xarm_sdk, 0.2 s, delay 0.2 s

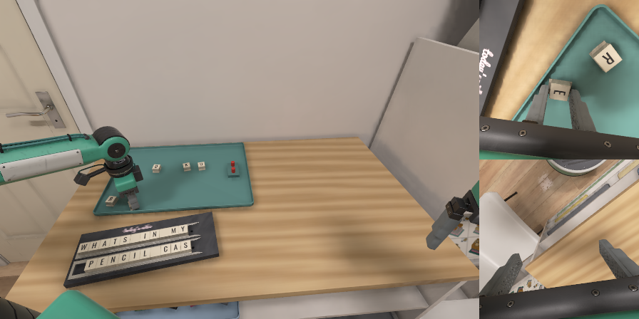R 454 -211 231, 0 0 -100, 0 100 0, 110. L 433 532 26, 0 1 -100, 57 82 0, 30. Base. Head 25 38. Camera 132 38 556, 72 33 -61, 42 -91 0
right.set_servo_cartesian([454.1, -210.8, 230.7, -180.0, -0.1, 180.0])
right.set_gripper_position(850)
left.set_servo_cartesian([433.0, 531.7, 25.8, 179.7, -0.2, 145.4])
left.set_gripper_position(230)
base.move(0.0, 0.0, 0.0)
head.move(24.9, 37.5)

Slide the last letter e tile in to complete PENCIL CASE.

left.set_servo_cartesian([433.1, 531.7, 25.5, 179.7, -0.2, 145.4])
left.set_gripper_position(17)
head.move(24.8, 37.5)
